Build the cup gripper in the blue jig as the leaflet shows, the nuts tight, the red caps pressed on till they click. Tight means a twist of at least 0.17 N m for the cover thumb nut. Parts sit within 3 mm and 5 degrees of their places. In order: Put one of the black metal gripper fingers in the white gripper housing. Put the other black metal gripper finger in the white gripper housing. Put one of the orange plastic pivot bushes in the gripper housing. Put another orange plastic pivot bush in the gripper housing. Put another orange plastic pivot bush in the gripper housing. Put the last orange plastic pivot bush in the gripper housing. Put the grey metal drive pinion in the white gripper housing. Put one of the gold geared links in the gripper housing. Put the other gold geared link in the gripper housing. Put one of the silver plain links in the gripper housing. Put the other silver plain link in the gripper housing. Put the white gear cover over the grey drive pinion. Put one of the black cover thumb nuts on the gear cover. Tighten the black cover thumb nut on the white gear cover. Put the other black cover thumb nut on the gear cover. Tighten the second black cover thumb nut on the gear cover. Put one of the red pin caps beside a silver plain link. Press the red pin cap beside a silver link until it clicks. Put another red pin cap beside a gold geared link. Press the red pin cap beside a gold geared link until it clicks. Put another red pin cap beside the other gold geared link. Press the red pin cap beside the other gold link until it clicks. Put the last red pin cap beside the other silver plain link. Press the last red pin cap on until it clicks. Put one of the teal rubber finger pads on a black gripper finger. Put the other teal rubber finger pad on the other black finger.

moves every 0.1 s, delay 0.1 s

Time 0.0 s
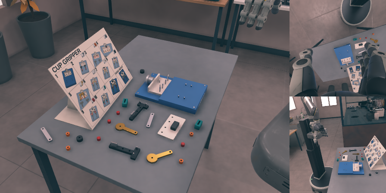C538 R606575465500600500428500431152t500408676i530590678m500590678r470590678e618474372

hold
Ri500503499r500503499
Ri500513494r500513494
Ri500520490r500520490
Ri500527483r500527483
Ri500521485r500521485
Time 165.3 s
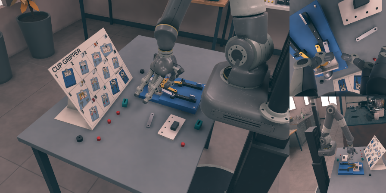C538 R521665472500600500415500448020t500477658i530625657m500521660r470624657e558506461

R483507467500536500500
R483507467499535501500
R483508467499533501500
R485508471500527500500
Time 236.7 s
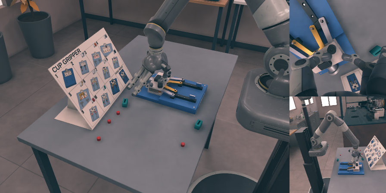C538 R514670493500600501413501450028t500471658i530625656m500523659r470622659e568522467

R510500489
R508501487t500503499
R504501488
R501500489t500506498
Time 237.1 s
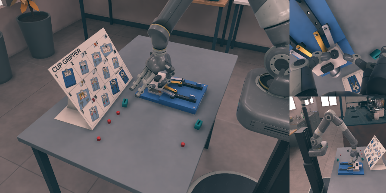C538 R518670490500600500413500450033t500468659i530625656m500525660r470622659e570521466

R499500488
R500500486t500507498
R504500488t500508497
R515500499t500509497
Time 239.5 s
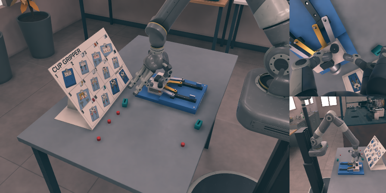C538 R514671493500600500413500450029t500473658i530625656m500525660r470622659e569523468

R508499491
R510500489
R508500486t500502499
R505501487t500504498
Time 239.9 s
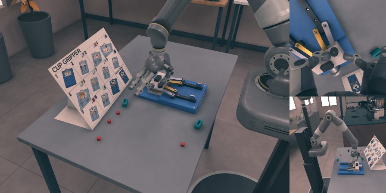C538 R517670491500600500413500450033t500469659i530625656m500525660r470622659e569521467

R501501489
R499500489t500506497
R500500487t500507498
R504500488t500509497
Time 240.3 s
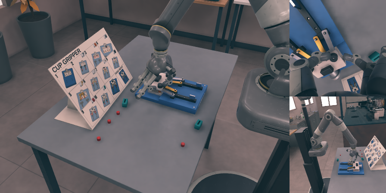C538 R519671487500600500413500450034t500468659i530625656m500525660r470622659e570520465

R515499499t500509497
R524499512t500506498
R517500517t500499501
R502500514t500497501
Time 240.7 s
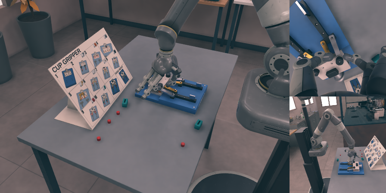C538 R526670489500600500413500450026t500476657i530625656m500526660r470622659e574518465

R493501509t500496501
R491500510
R495500511m500497499
R497500510m500495499
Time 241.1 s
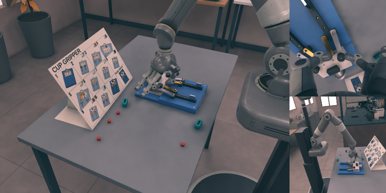C538 R523670491500600500414500450034t500473657i530625656m500530661r470622659e573519466

R499500509m500493498
R500500509m500492498
R499500512m500491497
R495500511m500490497
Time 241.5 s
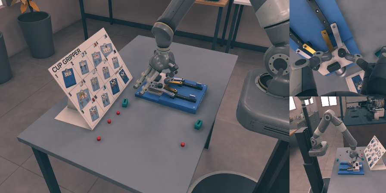C538 R522670495500600500413500450034t500472657i530625656m500530661r470622659e572520468

R483500501m500491497
R474500489
R484501484m500502500
R499500487m500504501
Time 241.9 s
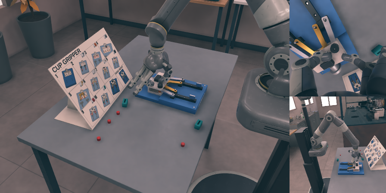C538 R514671493501600500413501450026t500472658i530625656m500521659r470622659e568523467

R508499491m500504501
R510500489m500503501
R508500487t500503499
R504501488
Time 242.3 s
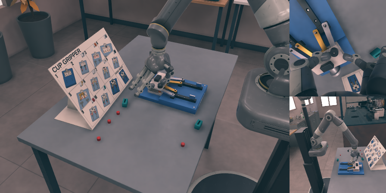C538 R518670490500600501413500450033t500468659i530625656m500525660r470622659e570521466

R501501489t500506499
R499500488
R500500487t500507498
R504501488t500509497
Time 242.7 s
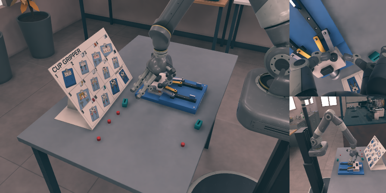C538 R519670487500600500413500450034t500468660i530625656m500525660r470622659e570520465

R515501499t500509497
R524499512
R516499517t500499500
R501500514t500497501
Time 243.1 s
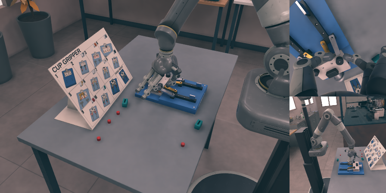C538 R526670488500600501413500450026t500476657i530625656m500526660r470622659e573518464

R493501508t500496501
R492500510
R495500512m500497500
R496500511
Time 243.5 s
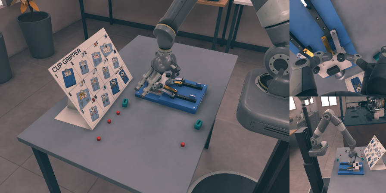C538 R523670491500600500414500449033t500473658i530625656m500530661r470622659e573519466

R498500511m500493499
R500501511m500492498
R499501511m500491497
R497500512m500490497
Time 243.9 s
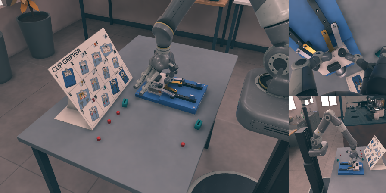C538 R521671495500600500413500450034t500472658i530625656m500530662r470622659e572521469

R498500509m500490496
Rm500495498
Rm500502500
Rm500504502
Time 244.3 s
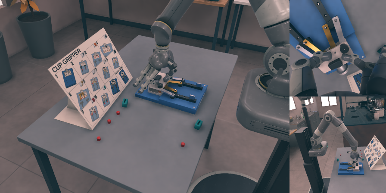C538 R521671498500600500413500450025t500472658i530625656m500521658r470622659e572522470

R497500498m500504502
R485500493m500503501
R475500486
R485500485
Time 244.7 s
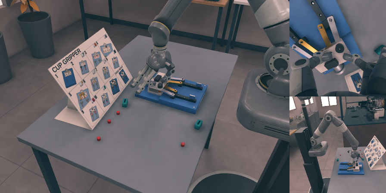C538 R515671494500600500413500450029t500472658i530625656m500525660r470622659e569523468

R500500487
R508499491
R510500489
R511501486
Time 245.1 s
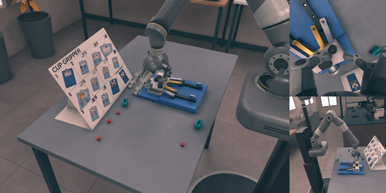C538 R515670493500600501414500449030t500472658i530625656m500526660r470622659e569522467

R511501483t500501499
R508501481t500503499
R500500486
R500501486t500506498
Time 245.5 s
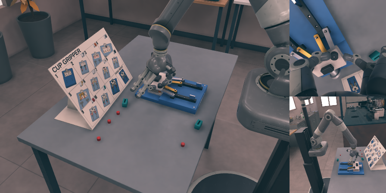C538 R519670488500600501413500450034t500468659i530625656m500526660r470622659e570520465

R504501488t500508498
R515500499
R525499513
R517500517t500499500
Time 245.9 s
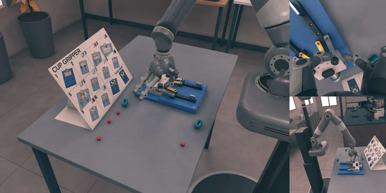C538 R523671486500600501413501450028t500474657i530625656m500526660r470622659e571519463

R501500514
R493500509
R491500511
R490499514
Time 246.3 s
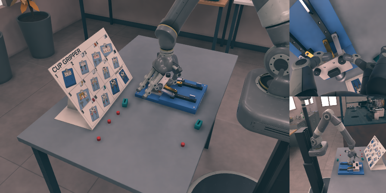C538 R525671489501600500414501449028t500473658i530625656m500525659r470622659e573519466

R489499518
R489499521
R489499525m500502502
R486499529m500502502
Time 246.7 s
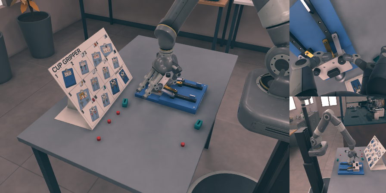C538 R526671489502600499415501448029t500473658i530625656m500525659r470622659e573520467

R482499532
R477499527m500499502
R477500517502502501500
R481500512502494502500m500498502
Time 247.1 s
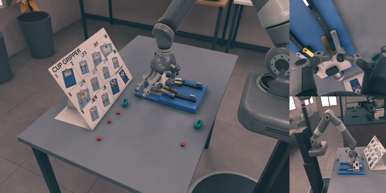C538 R523671490502600499416501446029t500473657i530625656m500526659r470622659e572521468

R487499509501483502500
R491498507501475501500m500505503
R493499505501472501500m500506503
R493499503500477501500m500507503
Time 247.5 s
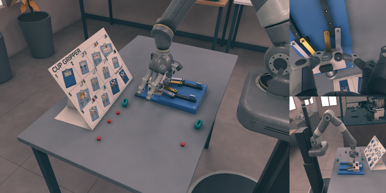C538 R520670491500600501436501423027t500473658i530625656m500524661r470622659e573521469

R500500498499484500500m500502500
R501499499500492500500m500500498
Rm500498498
Rm500499499
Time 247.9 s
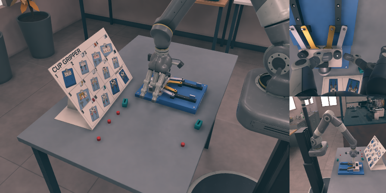C538 R520670490500600500453500412030t500473657i530625656m500526661r470622659e574521471

hold
hold
hold
Rt500504500m500495500r500503497
hold
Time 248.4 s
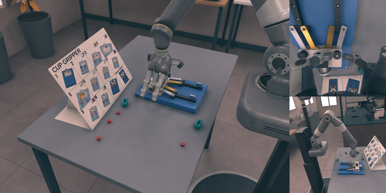C538 R520670490500600500453500412030t500472657i530625656m500526660r470622659e574521471

Rt500504500m500495500
Rt500500501m500495500r500503497
R500500500t500498500m500495500
Rt500499500m500499500
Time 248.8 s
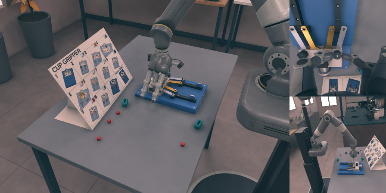C538 R520670490500600500453500412021t500476658i530625656m500520660r470621660e574521471

Rt500505498i500496503m500492496r500502498
Rt500511495i500493506m500484491r500499501
Rt500514493i500493506m500478487r500495504
Ri500492506r500493505
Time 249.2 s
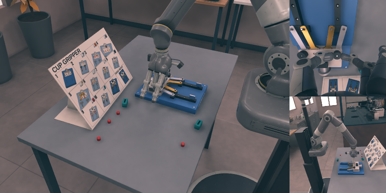C538 R520670490500600500453500412017t500477657i530620660m500517659r470619662e574521471

R500500501500506500500t500514493i500492506m500477487r500492506
R500500501500516500500i500492506r500492505
R500500501500528500500t500514493i500492505r500492505
R500501501500537500500i500492505r500494504
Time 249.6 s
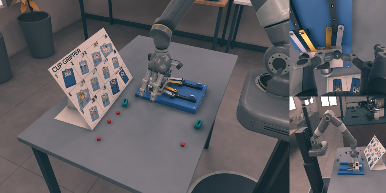C538 R520670490500600500439500420017t500477657i530611667m500518660r470609669e574521470

R501501500500542500500i500492505r500493504
R502501499500543500500i500492505
R500502499500541500500i500492504r500497502
R500502500500538500500t500513494r500497501
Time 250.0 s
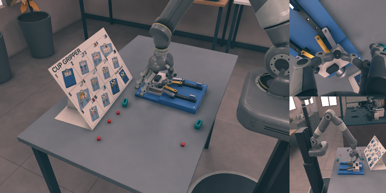C538 R520670491500600500405500470016t500478657i530601673m500518660r470601674e570520465

R500503499500534500500
R501503498500530500500i500497501r500499500
R500503497500521500500r500497501
R500504496500510500500m500477486r500496502
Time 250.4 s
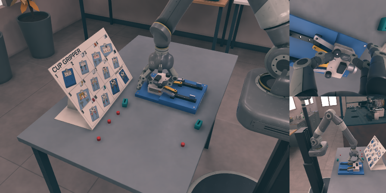C538 R520670492500600500402500520016t500478657i530595676m500517660r470599675e567520461

R499504496
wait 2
R499503496t500507497m500488494
Rt500500499m500499500r500501500
Rt500498500m500501500
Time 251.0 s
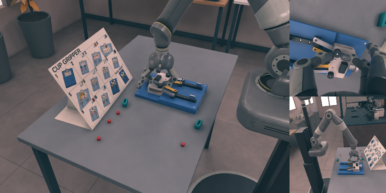C538 R520670492500600501403500523016t500478657i530595676m500517660r470595676e567519460

Rt500497500m500503500
Rt500496501m500504500
R500501499t500494502i500509496m500508500r500508496
Rt500494501i500519490r500518489
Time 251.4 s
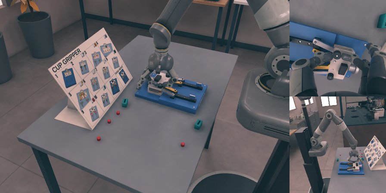C538 R520670491500600500403500523023t500474657i530595676m500521660r470597676e567520460

Rt500498501i500520488m500504500r500519488
Rt500501500i500516489r500517488
Ri500512491r500512491
R500500500500498500500i500508493r500508493
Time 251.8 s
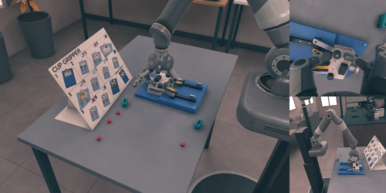C538 R520670491500600500403500523031t500471657i530617663m500526660r470618663e567520460

R500500500500489500500i500505496
R500501499500478500500i500502498r500503497
R500501499500467500500i500504496r500505496
R500500500500458500500i500503497
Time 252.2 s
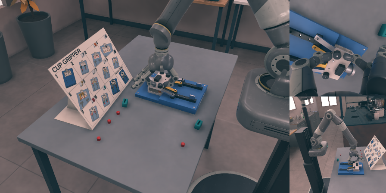C538 R520671491500600500400500499030t500472657i530623659m500526660r470621660e568520462

R501500500500453500500i500503497r500503497
R501500500500452499500i500504496
R500500500500456499500
R500500499499463500500
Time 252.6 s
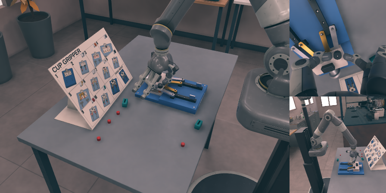C538 R520671491501600501431501428030t500472658i530622659m500526660r470625657e573521469

R500500500499475500500
R500500500500485500500
hold
R500500500500499500500
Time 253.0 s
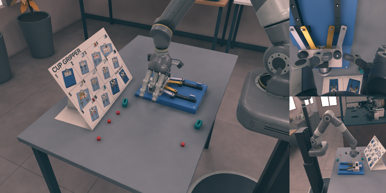C538 R520671490500600500453500412030t500472658i530622659m500526660r470625656e574521471

hold
hold
Rt500504500i500503497m500496500
Rt500505500m500495500
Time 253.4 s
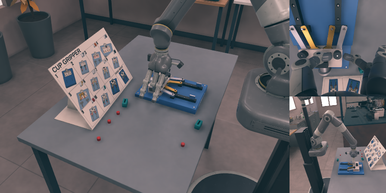C538 R520671491500600500453500412030t500472658i530622659m500526660r470625656e574521471

Rm500495500
Rt500503500i500503497m500495500
Rt500498500m500495500
Rt500498500m500499499
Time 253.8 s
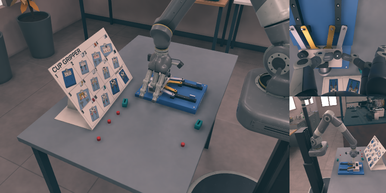C538 R520671491500600500453500412020t500476658i530621660m500520660r470625656e574521471

Rt500504497i500502498m500492495r500496503
Rt500511495i500498501m500484491r500493506
R501500500500501500500t500514493i500495504m500479488r500493506
R500500500500511500500i500494505r500492506
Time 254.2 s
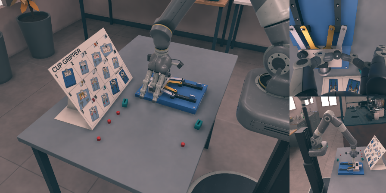C538 R520671490500600500452500412017t500477657i530615665m500518659r470619661e574521471

R500500500500522500500t500514493i500495503m500478488r500492506
R500500500500532500500i500496502r500492506
R500500500500540500500i500497502r500492505
R502501499500543500500i500492505r500492505
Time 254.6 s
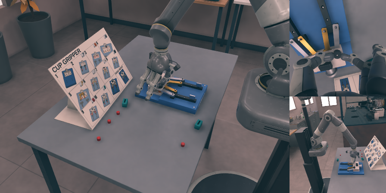C538 R520670491501600500419501442017t500477657i530609669m500518659r470610668e572521468

R501501498500543500500i500492505r500492505
R500501499500540500500t500513494i500495503r500492505
R499502500500536500500i500497501r500492504
R500503499500531500500
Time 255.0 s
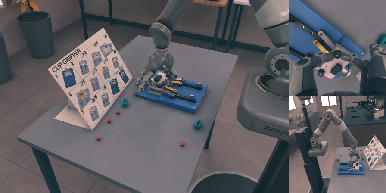C538 R520670491500600500400500492017t500478657i530603673m500518660r470601674e569520464

R500503497500526500500i500497501
R499503497500516500500i500496502r500497501
Ri500495502
hold
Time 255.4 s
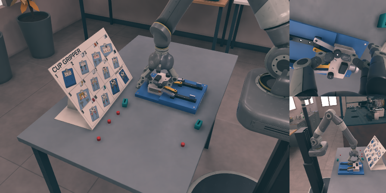C538 R520670491500600500403500522016t500478656i530598675m500518660r470595676e567520461

hold
R499503498t500507497m500488494
Rt500500499i500502499m500499500
Rt500498500m500501500
Rt500497500m500503500
Rt500496500i500501500m500505500
R500501499t500494501i500508496m500507500r500509496
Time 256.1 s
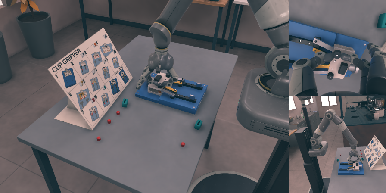C538 R520670491500600500403500523019t500476656i530597675m500519660r470595676e567520461

Ri500517490r500517491
Rt500498501i500519488m500503500r500517490
Rt500500501i500517488r500516489
Rt500501501i500512491r500514489
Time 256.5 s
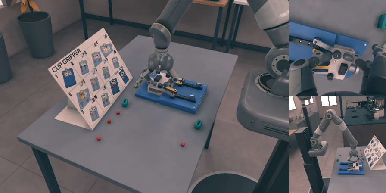C538 R520670491500600500403500522030t500471657i530612667m500526660r470609669e567520461

R500500500500499500500r500511492
R500500500501493501500i500504497r500507495
R500501500501485501500
R500501500500476501500i500501499
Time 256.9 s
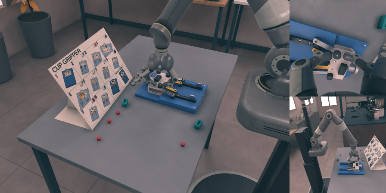C538 R520670491500600501401499515030t500472658i530624657m500526660r470625657e568520461

R500501500499471501500
R500501500499470501500r500501498
R500501499500471501500i500502498
R500501499500478501500r500503497
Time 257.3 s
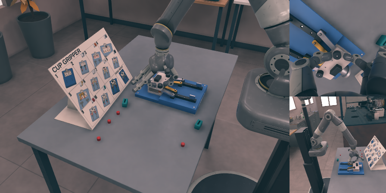C538 R520671491498600499403498477030t500472658i530623659m500526660r470623659e570520465

R501501500499487501500r500503497
Rr500503497
R500500500500499500500r500503497
Rr500503497
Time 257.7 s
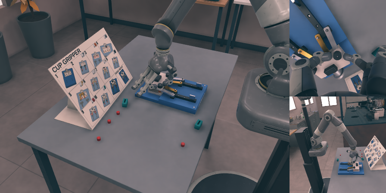C538 R520671491497600498411497455030t500472658i530623659m500526660r470620661e572520468

Rr500503497
Rt500504500i500502498m500496500r500505495
Rt500505500m500495500
Rm500495500
